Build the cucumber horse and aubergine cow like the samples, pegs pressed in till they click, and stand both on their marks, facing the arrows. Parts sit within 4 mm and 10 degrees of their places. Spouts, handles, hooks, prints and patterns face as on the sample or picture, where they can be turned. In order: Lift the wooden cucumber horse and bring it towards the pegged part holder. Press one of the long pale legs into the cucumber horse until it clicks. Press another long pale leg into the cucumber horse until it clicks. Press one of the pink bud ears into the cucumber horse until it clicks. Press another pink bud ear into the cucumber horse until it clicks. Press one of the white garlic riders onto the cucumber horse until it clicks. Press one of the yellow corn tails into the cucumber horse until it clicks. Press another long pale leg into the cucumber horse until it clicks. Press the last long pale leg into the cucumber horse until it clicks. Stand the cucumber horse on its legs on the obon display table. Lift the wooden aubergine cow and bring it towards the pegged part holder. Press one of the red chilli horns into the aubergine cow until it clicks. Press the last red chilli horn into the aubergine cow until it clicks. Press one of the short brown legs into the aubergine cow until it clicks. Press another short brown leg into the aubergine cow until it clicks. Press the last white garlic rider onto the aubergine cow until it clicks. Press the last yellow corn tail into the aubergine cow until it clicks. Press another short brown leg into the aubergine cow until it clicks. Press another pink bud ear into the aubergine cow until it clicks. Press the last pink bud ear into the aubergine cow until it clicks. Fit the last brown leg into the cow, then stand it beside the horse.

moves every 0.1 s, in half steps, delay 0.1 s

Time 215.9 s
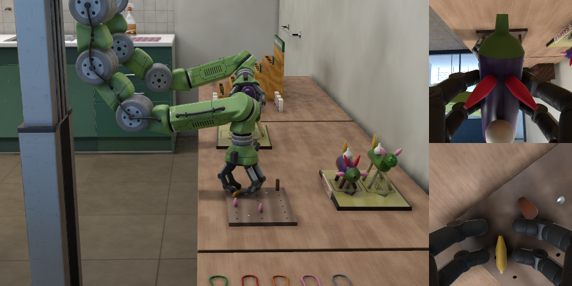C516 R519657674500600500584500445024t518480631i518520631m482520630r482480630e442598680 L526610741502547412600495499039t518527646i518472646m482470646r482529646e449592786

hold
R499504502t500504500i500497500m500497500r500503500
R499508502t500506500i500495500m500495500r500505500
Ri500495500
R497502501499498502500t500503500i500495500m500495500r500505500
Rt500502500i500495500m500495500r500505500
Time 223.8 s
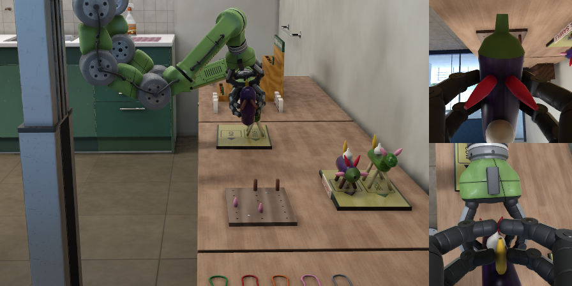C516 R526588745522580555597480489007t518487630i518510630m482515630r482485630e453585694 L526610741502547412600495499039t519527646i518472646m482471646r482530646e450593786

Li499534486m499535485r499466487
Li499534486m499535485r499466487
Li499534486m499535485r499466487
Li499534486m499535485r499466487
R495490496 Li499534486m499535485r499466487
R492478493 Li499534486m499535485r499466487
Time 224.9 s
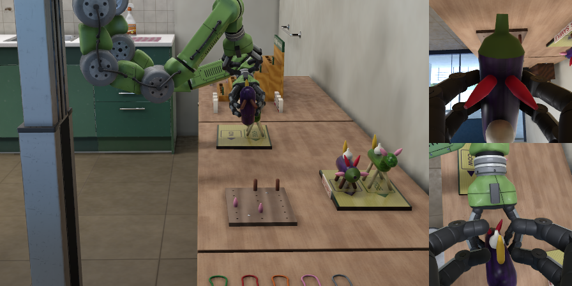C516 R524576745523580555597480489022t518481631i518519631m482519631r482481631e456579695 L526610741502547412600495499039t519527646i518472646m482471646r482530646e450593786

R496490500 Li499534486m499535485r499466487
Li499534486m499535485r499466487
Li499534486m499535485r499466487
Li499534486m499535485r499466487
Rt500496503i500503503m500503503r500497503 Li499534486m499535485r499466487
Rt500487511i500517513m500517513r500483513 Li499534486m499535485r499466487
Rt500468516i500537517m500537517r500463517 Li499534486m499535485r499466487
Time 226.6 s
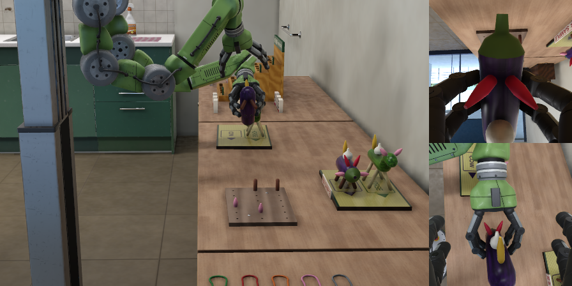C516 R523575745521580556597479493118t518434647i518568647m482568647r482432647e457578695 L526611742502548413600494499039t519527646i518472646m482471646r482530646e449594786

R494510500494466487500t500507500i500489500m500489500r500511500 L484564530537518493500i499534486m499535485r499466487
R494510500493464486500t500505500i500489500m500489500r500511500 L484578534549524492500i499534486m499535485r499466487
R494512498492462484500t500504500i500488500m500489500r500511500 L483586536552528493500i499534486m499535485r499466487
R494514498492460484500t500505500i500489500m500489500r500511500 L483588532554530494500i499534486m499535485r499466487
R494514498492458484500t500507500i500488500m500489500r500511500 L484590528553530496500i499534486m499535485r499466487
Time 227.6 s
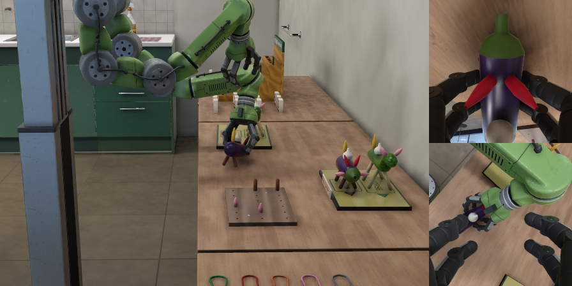C516 R521583745504585553566458562058t518458647i518532647m482534647r482466647e457573695 L520649755484590459592499462039t519527646i518472646m482471646r482530646e453595781

R493516501489448478500t500512500i500487500m500487500r500513500 L498502499501500498500i499534486m499535485r499466487
R494516500489448478500t500512500i500494500m500492500r500511500 Li499534486m499535485r499466487
R494516500489448478500t500512500i500494500m500494500r500506500 Li499534486m499536485r499466487
R494516500489446478500t500512500m500496500r500504500 Li499534486m499536485r499466487
R493518501487446478500t500504499i500491498m500491498r500508498 Li499534486m499535485r499466487
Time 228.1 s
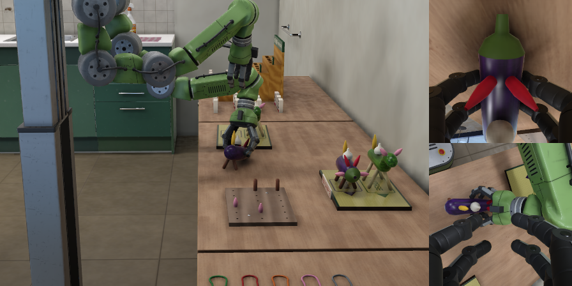C516 R520587745497589545521457588027t518476647i518519647m482519647r482481647e457568696 L520650755485590460592499462039t519527646i518472646m482471646r482530646e453595781

R492518503487446478500t500501500i500499500m500498500r500502500 Li499534486m499535485r499466487
R491518501487444478500t500502499i500498499m500498499r500502499 Li499534486m499536485r499466487
R491518501487444478500t500510497i500490496m500490496r500510496 Li499534486m499536485r499466487
R493516501487442478500t500502500i500502500m500502500r500498500e489482506 Li499534486m499536485r499466487e502502501
R493518501487442478500t500499501e488486508 Li499534486m499535485r499466487
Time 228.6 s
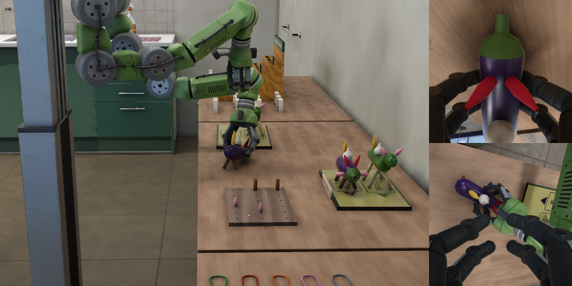C516 R518593745496594533467468589009t518485645i518511644m482511645r482490645e454564698 L520650755485590460592499462039t519527646i518472646m482471646r482530646e452595781

R491518501488442476500t500498502e487494506 Li499534486m499535485r499466487
R491518501488440476500i500503501 Li499533486m499536485r499466487
R491520501488440476500 Li499533486m499536485r499466487
R491520501488440476500e483514504 Li499533487m499535485r499466487
R491520501488440476500e481518503 Li499533487m499535485r499465487
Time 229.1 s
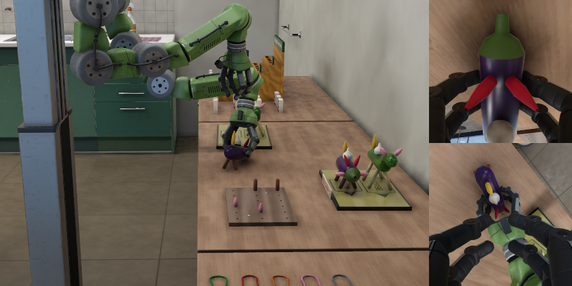C516 R517598745502598521420489559018t518483647i518517646m482517646r482483646e450564700 L520650755485590460593499462039t519527646i518473646m482471646r482530646e452595781

R495526507490456483500e488520504 Li499533487m499535485r499466487
R500534515e501522509 Li499533487m499536485r499466487e502500501
R507548525 Li499533487m499535485r499465487
R511558532 Li499533487m499535485r499465487
R507566525 Li499533487m499535485r498465487
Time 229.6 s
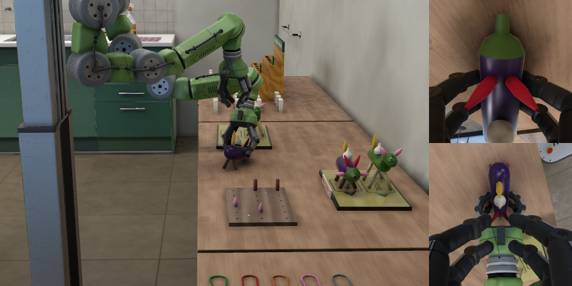C516 R517608749507598517407500538018t518483647i518517646m482517646r482483646e449570702 L520650755485590460593499462039t519527646i518473646m482471646r482530646e453596781

R503568510 Li499533487m499536485r498465487
R498558499 Li499533487m499536485r498465487
R495540496 Li499533487m499535485r498465487
R495522496 Li499533487m499535485r498465487
Li498533487m499535485r498465487
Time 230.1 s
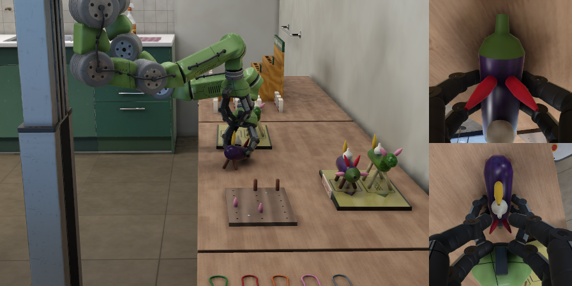C516 R518622751507598517408500538018t518483647i518517646m482517646r482483646e448577702 L520650755485590460593499462039t519527646i518473646m482471646r482530646e453596781

Li498533487m499535485r498465487
Li498533487m499535485r498465487
Rt500501500i500499500m500499500r500501500 Li498533487m499535485r498465487
R498508495t500503499i500496499m500496499r500503499 Li498533487m499535485r498465487
R497522490t500501500i500499500m500499500r500501500 Li498533487m499535485r498465487
R496530488502498501500 Li498533487m499535485r498465487
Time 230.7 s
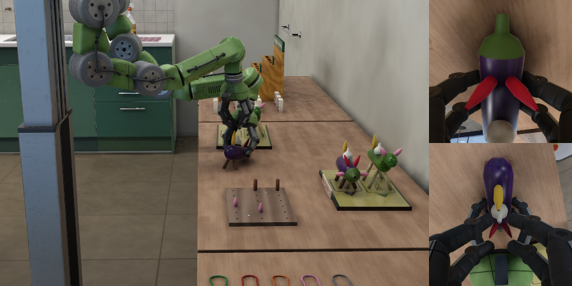C516 R518625750507598517408500538014t518485646i518515646m482515646r482485646e448578701 L520650755485590460593499462039t519527646i518473646m482471646r482530646e453596781

R496530488 Li498533487m499535485r498465487
R497520490 Li498533487m499535485r498465487
Li498533487m499536485r498465487
R496500499 Li498533487m498536485r498465487
Li498533487m498535485r498465487
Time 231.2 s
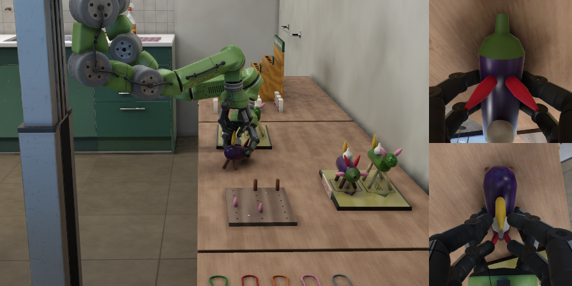C516 R517629748506598518407499537015t518484647i518516646m482515646r482484646e446580700 L520650755485590460593499462039t519527646i518473646m482471646r482530647e453596781

Rt500501500 Li498533487m498535485r498465487
Rt500505500i500496500m500496500r500504500 Li498533487m498535485r498465487
Li498533487m498535485r498465487
Rt500505500i500496500m500496500r500504500 Li498533487m498536485r498465487
Ri500495500m500496500r500504500 Li498533487m498536485r498465487
Rt501500500i500501500m500496500r500504500 Li498533487m498536485r498465487
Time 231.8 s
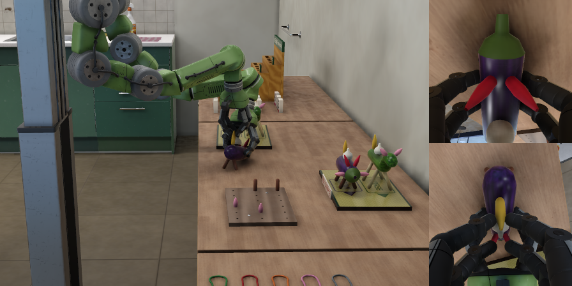C516 R517629748506598518407499537008t518489647i518513647m482512646r482488646e446580700 L520650755485590460593499462039t519527646i518473646m482471646r482530646e453596781

Rt500500499m500496500r500504500 Li498533487m498535485r498465487
Rm500495500r500505500 Li498533487m498535485r498465487
Rm500495500r500505500 Li498533487m498536485r498465487
Rt500507497i500490496m500492496r500508496 Li498533487m498536485r498465487
Rt500516493i500477489m500481488r500519488 Li498533487m498536485r498465487
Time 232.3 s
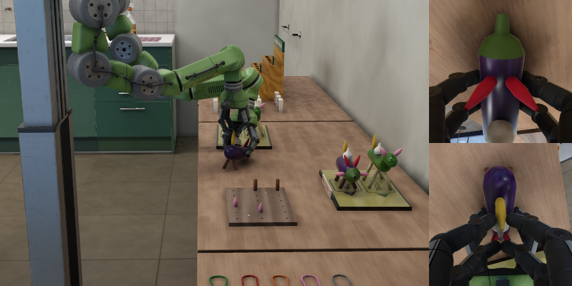C516 R517629748506598518407499537009t518489646i518514647m482507647r482493647e446580700 L520650755485590460593499462039t519527646i518473646m482471646r482530647e453596781

Rt500520490i500471485m500474483r500526483 Li498533487m498535485r498465487
Rt500520490i500472485m500474484r500526484 Li498533487m498535485r498465487
R497500497t500520489i500472484m500474484r500526484 Li498533487m498536485r498465487
Ri500471484 Li498533487m498536485r498465487
R497506497m500473483r500527483 Li498533487m498536485r498465487
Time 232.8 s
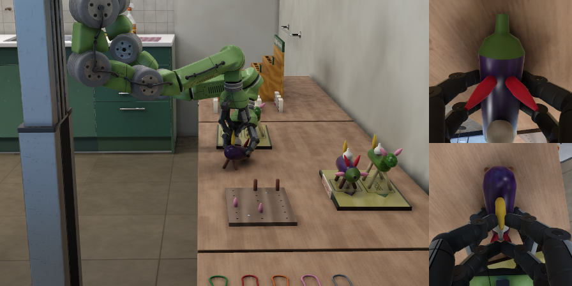C516 R517629748507598518407499537004t518491646i518511646m482505645r482495645e446580699 L520650755485590460593499462039t519527646i518473646m482471646r482530647e453596781

R495514496t501522488i500469482m500472481r500528481 Li498533487m498535485r498465487
R493520495 Li498533487m498535485r498465487
R490526492m500472482r500528482 Lt500477492i498533487m498535485r498465487
R490528492 Li498533487m498535485r498465487
Li498533487m498535485r498465486
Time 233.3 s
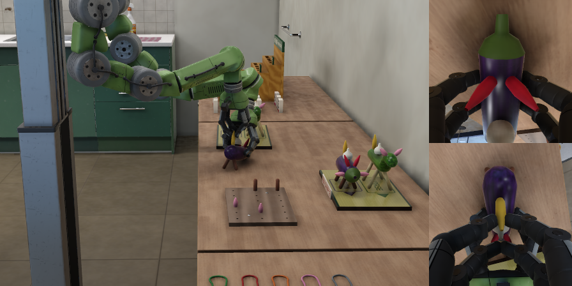C516 R517630748507598518407500537004t518491646i518511645m482505645r482495645e446581699 L520650755485590460593499462039t519527646i518473646m482471646r482530647e453596781

Li498533487m498535485r498465486
Li498533487m498535485r498465486
Rt501519490i500472485m500474484r500526484 Li498533487m498535485r498465486
R493514495t500509496i500486495m500488494r500512494 Li498533487m498535485r498465486
R496500499t500499500i500499500m500500501r500500501 Li498533487m498535485r498465486
R498498499i500501500m500501500r500499500 Li498533487m498535485r498465486
R498498499t500499500i500502500m500501500r500499500 Li498533487m498535485r498465486
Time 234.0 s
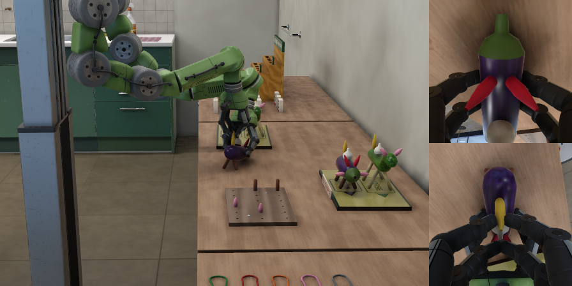C516 R517630748507598517407500537006t518489646i518512646m482506646r482494646e446580700 L520650755485590460593499462039t519527646i518473646m482471646r482530647e453596781

Rt500499500i500502500m500501499r500499499 Li498533487m498535485r498465487
Rt500497499i500504499m500503499r500497499 Li498533487m498535485r498465487
R499486502t501493499i500507500m500510500r500490500 Li498533487m498535485r498465486
R501470507t501492500i500506501m500510501r500490501 Li498533487m499535485r498465486
R509446506501504498500t501496501i500503501 Li498533487m499535485r498465486
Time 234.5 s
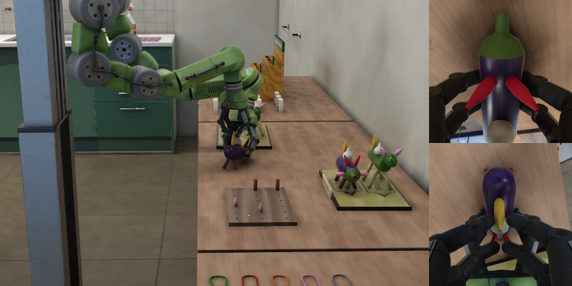C516 R517628748506598518407499537018t518483645i518517645m482513645r482487645e447579700 L520650755485590460592499462039t519527646i518473646m482471646r482530647e453596781

R514426497499508497500m500504501r500496501 Li498533487m499535485r498465486
R523426469497522497500 Li498533487m499535485r498465486
R533444435495538496500 Li498533487m499535485r498465486
R538470412497550492500 L498488499i498533487m499535485r498465486
R541488404497556490500m500501500 L498470499i498533487m499535485r498465486
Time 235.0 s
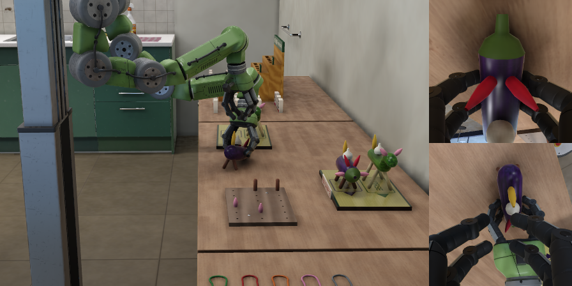C516 R524613739513598514417503556022t519481646i518519646m482518646r482482646e449575698 L520650756485590460593499462039t519527646i518473646m482471646r482530647e452596781

R538504401497558490500 L506446500490486503500i498533487m499535485r498465486
R538510401498558488500 L515430506479466509500i499533487m499535485r499465486
R537518403499556487500 L520430508472454517500i499533487m499535485r499465486
R536524405502556484500 L520438510466448521500i499533487m499535485r499465486
R536532407503556482500 L520444508462446524500i499533487m499535485r499465486
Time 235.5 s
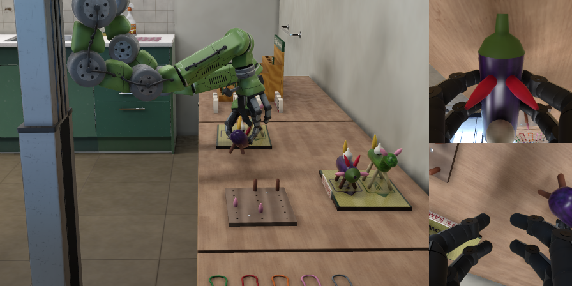C516 R535615713528596503457510590022t519481646i518519646m482519646r482482646e447581691 L523635756490582444599503486039t519527646i518473646m482471646r482530647e453593786

R535536408505556483500 L520448508461448527500i499533487m499535485r499465486
R534542410506556481500 L522448509459452531500i499533487m499535485r499465486
R533550412508554480500e486528481 L522448509459456533500i499533487m499535485r499465486
R529560417509550478500 L523446507458458535500i499533487m499535485r499465486
R526568424508546480500 L521448506455462536500i499533487m499535485r499465486
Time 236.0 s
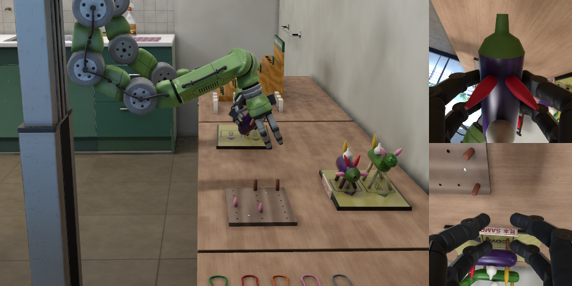C516 R545626689542591492507506600022t519481646i518519646m482519646r482482646e444589685 L530621758503555417591532525039t519527646i518473646m482471646r482530647e453590792

R519576443507534483500 L521450506454466540500i499533487m499535485r499465486
R512578466504520489500 L523450507453468541500i499533487m499535485r499465486
R503568486 L525450508450472543500i499533487m499535485r499465486
R501548496 L524450505449478542500i499533487m499535485r499465486
R497526501 L524450505449482542500i499533487m499535485r499465486
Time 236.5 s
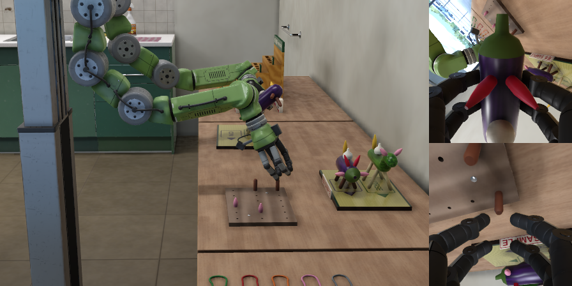C516 R550645678548587486529500596022t519481646i518519646m482519646r482482646e442595684 L537607759516519403563574525039t519527646i518473646m482471646r482530647e455589796

R497510501 L522452505448486544500i499533487m499535485r499465486
L524448505449490542500i499533487m499535485r499465486
L526444504449494540500i499533487m499535485r499465486
L526448504462496530500i499533487m499535485r499465486
L523456503478498517500i499533487m499535485r499465486
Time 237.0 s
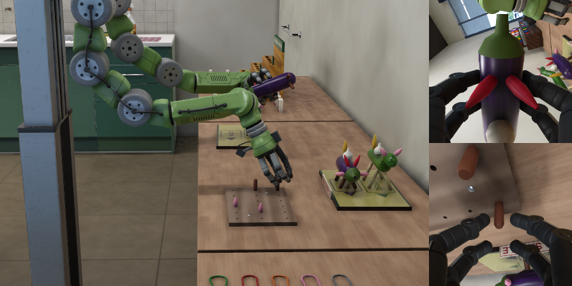C516 R550647678548587486528500596022t519481646i518519646m482519646r482482646e442595684 L545593761526482405528595489039t519527646i518473646m482471646r482530647e457588796

L513468501491500507500i499533487m499535485r499465486
Li499533487m499535485r499465486
Li499533487m499535485r499465486
Li499533487m499535485r499465486
Rt500501500m500499500r500501500 L498498499i499533487m499535485r499465486
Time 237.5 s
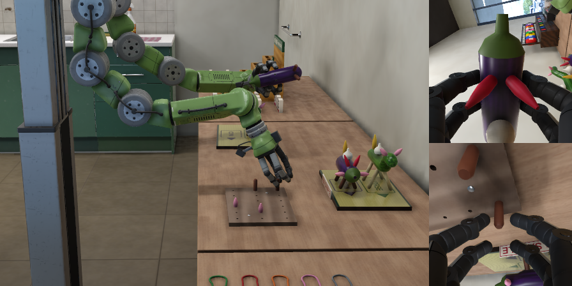C516 R550647678548587486528500596022t519481646i518519646m482519646r482482646e442595684 L548587761527477406523596483039t519527646i518473646m482471646r482530647e459587796

Rt500505500i500496500m500495500r500505500 Li499533487m499535485r499465486
R496500500 Li499533487m499535485r499465486
R494500500t500505500m500495500r500505500 Li499533487m499535485r499465486
Rt500505500i500496500m500495500r500505500 Li499533487m499535485r499465486
Rt500505500m500495500r500505500 Li499533487m499535485r499465486
Rt500505500i500496500m500495500r500505500 Li499533487m499535485r499465486
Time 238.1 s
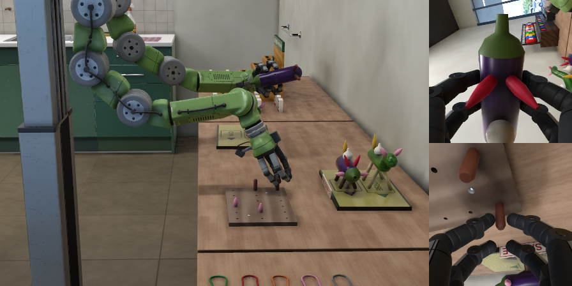C516 R549647678548587486528500596010t519488647i518514646m482512647r482488647e442595684 L548588761527477406523596483039t519527646i518473646m482471646r482530647e459587796

Rt500499500i500501500m500495500r500505500
Rt500499500m500495500r500505500
R498492499t500502500i500499500m500497500r500502500
R498482499t500507498i500492498m500494497r500506497
R498470499t500511496i500486495m500488494r500512494
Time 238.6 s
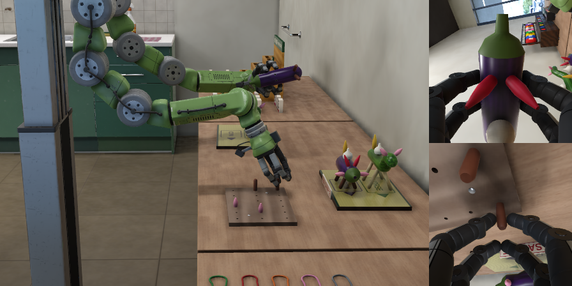C516 R549646678548587486528500596009t519489647i518515647m482507647r482493647e442595684 L548588761527477406523596483039t519527646i518473646m482471646r482530647e459587796

R497460501500502500500t500512494i500482492m500485491r500515491
R498440514506504500500m500486492
R501422530514508502500t500512495i500482493m500485493r500515493
R503412546525514503500
R504412555534520507500
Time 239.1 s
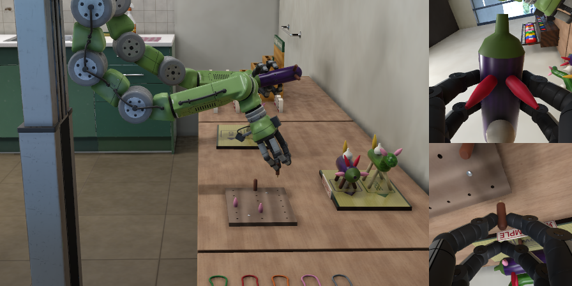C516 R549632683547588490532494594006t519491647i518513646m482506645r482495645e445591685 L548588761527477406523596483039t519527646i518473646m482471646r482530647e459587796

R504410560539522509500
R503412562540524512500
R504414564540524514500
R504414566539524516500
R503416568538524518500
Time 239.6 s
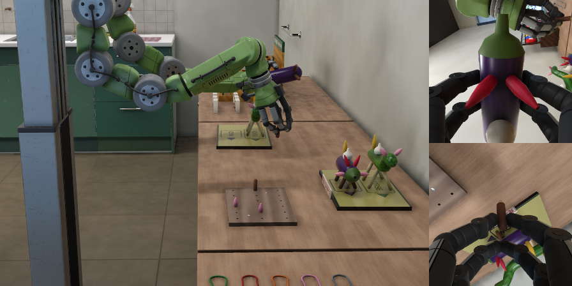C516 R550609700538592512553468578006t519491647i518513647m482506646r482495646e457581686 L548588761527477406523596483039t519527646i518473646m482471646r482530647e459587796

R503418568538524518500
R502420570536524519500
R502422570535524521500e545448512 Le504500501
R502424574534522522500
R502428574533522524500
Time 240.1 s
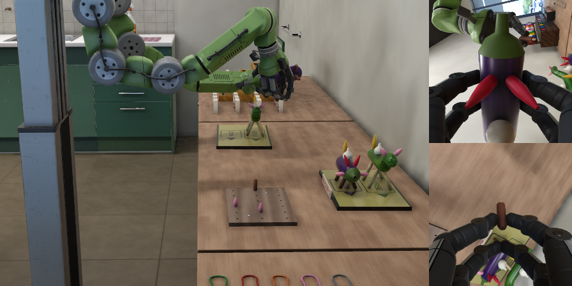C516 R551588719528590534575458551006t519491647i518513647m482506646r482495646e468569690 L548588761527477406523596483039t519527646i518473646m482471646r482530647e459587796

R501436578526518521500
R500448580520512515500
R496472568512506507500
R496498548
R495508524
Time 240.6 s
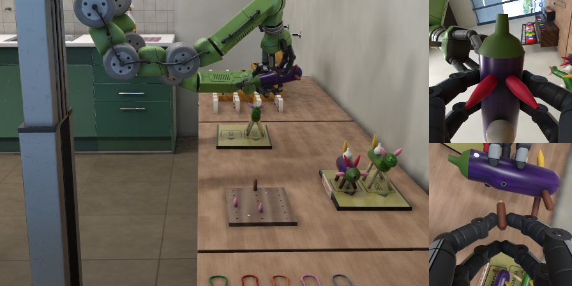C516 R552576739519586547586462534006t519491647i518513647m482506646r482495646e475563696 L548588761527477406523596483039t519527646i518473646m482471646r482530647e459587796

R497504507
R496500499
R497498497
hold
hold
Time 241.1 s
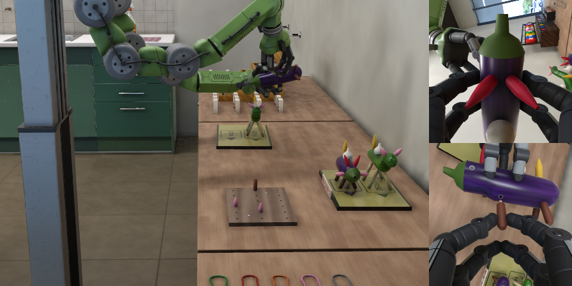C516 R551577741520586547586461534006t519491647i518513647m482506646r482495646e474563697 L548588761527477406523596483039t519527646i518473646m482471646r482530647e459587796

hold
R497498497
hold
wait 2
R497506503503504499500
R495510507507504499500
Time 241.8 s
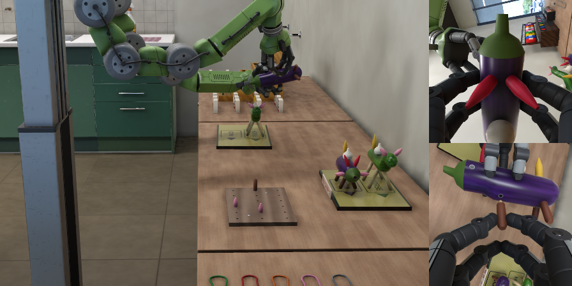C516 R552578742521586548586461533006t519491647i518513647m482506646r482495646e474564696 L548588761527477406523596483039t519527646i518473646m482471646r482530647e459587796

R494510509507502499500
R496508509
R496508509
R496506509
hold
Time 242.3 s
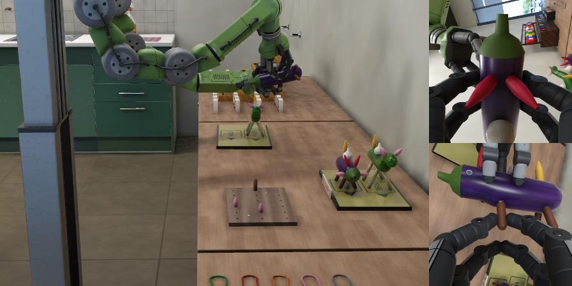C516 R551580744521584550586460531006t519491647i518513647m482506646r482495646e473567697 L548588761527477406523596483039t519527646i518473646m482471646r482530647e459587796

hold
hold
R496498499t499514493i500479490m500482490r500518490
R497500501t499521488i500469483m500472483r500528483
R498504506t500523486i500467480m500470480r500530480
R496508509t500523487
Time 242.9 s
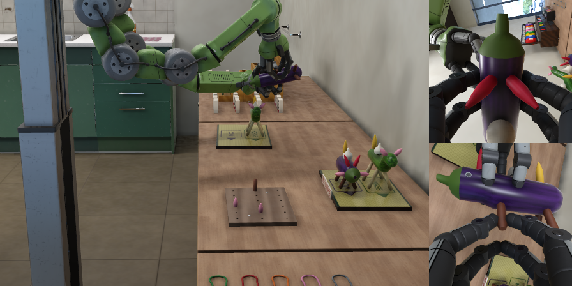C516 R551581745522584550586459531005t518492646i518513646m482505645r482495645e473567697 L548588761527477406523596483039t519528646i518473646m482471646r482530646e459587796

R495512513i500466480
R495514513i500467481 Li499532488m499534486r499465486
R494512510500500500500
hold
hold
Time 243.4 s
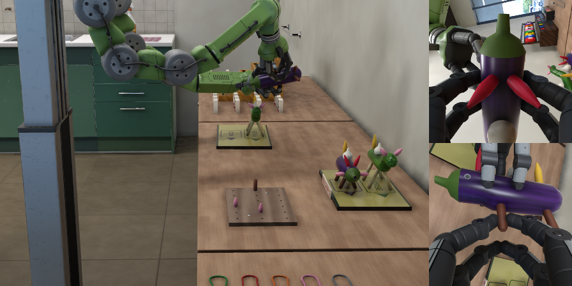C516 R551582747522584550586459531004t518492646i518513646m482505645r482495645e472568698 L548588762528477407523596483039t519528646i518473646m482472645r482531646e458587797

R497500497t501517491i500474486m500477486r500523486
R497494490t500506497i500490496m500492496r500508496
R497494492t500499500i500500501m500501500r500499500
R497498497i500501500m500501500r500499500
Rt500499500i500501500m500501500r500499500
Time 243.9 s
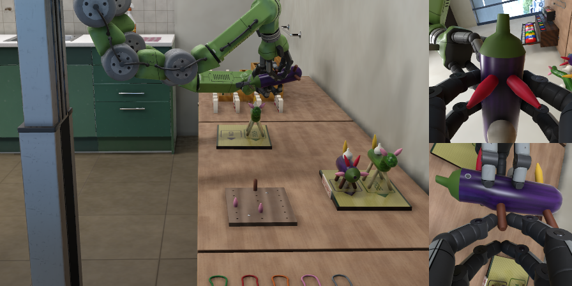C516 R551581746522584550586459531008t518490647i518514647m482507646r482493646e473567697 L548588761527477406523596483039t519528646i518473646m482472645r482531646e459587796

R497498497t500498500i500502500m500501500r500498500
R498488484t500494500i500505500m500507500r500493500
R499480465t500491499i500509499m500510500r500489500
R496486436498500499500t500493500i500506500
R488504411496500500500t500497500i500502500m500506500
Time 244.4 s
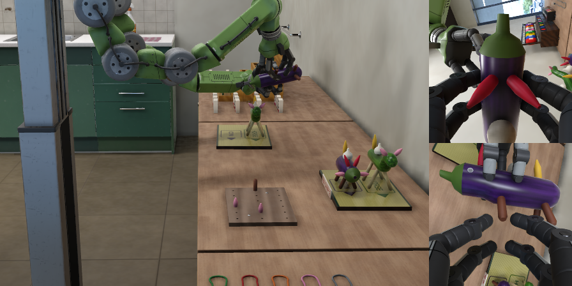C516 R551579739522584550586459531024t518482646i518522646m482516646r482484646e473567694 L548588761527477406523596483039t519528646i518473646m482472645r482531646e459587796

R482526400490500503500i500498500
R478540399485498505500i500497500
R476550400483496506500
R476554404483496506500
R475558406483498506500
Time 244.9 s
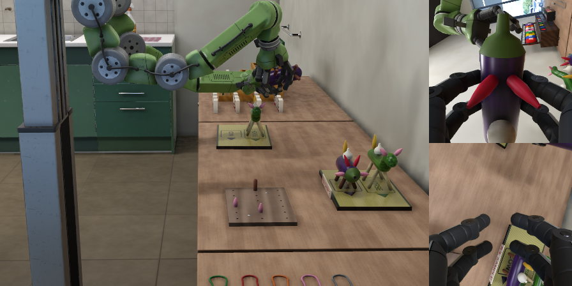C516 R546589713518590540586466537022t518481646i518520646m482519646r482482646e467570685 L548588761527477406523596483039t519528646i518473646m482472645r482531646e459587796

R475558406481498505500r500499500e476504475 Le504500501
R475560406481498505500
R475560408481496505500 Lt500475491r499464486
R476560410482496508500
R476560410482498508500
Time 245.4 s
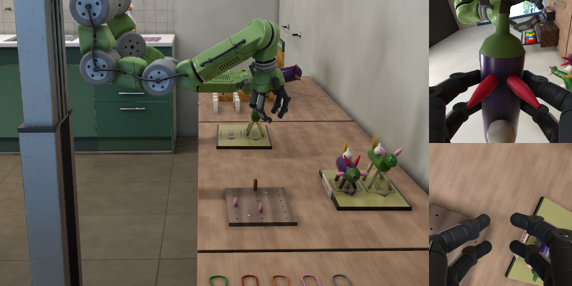C516 R540605688513596526587477544022t518481646i518519646m482519646r482481646e460573679 L548587761527477406523596483039t519528646i518473646m482472645r482531646e459587796

R476564410483498506500
R476564410481496505500
R475564412481496505500
R476566415481498505500
R476566415483498506500
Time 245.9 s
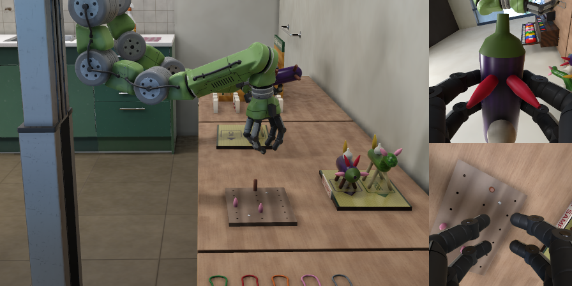C516 R534623664507599510586489549022t518481646i518519646m482519646r482481646e456578674 L548588761527477406523596483039t519528646i518473646m482472645r482531646e459587796

R476568415483498506500
R477570417483498506500
R479574423485498505500
R482576439490498503500
R485574457
